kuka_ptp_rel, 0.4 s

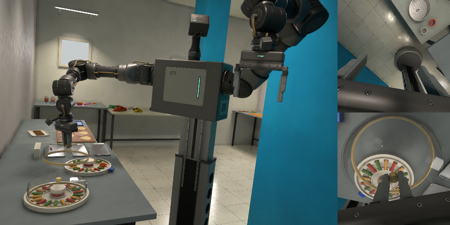R joints 91 70 -114 108 -74 -3 -52, 374 -496 135, -12 -1 -99, -2 -100 1, 19. L joints 148 39 -139 97 -80 40 132, 488 403 486, 0 0 -100, 0 -100 0, 110. Torso joints 852. Base. Camera 1261 544 509, -87 -47 -13, -49 87 9

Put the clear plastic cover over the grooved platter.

R: PTP_REL {A1 -2.40, A2 3.30, A3 -3.28, A4 15.44, A5 3.35, A6 -7.70, A7 17.00}
R: GRIP(0.0)
L: PTP_REL {A1 -0.17, A2 -0.30, A3 -0.10, A4 -0.53, A5 -0.03, A6 0.20, A7 -0.32}
SET_torso({t1 -1.1})
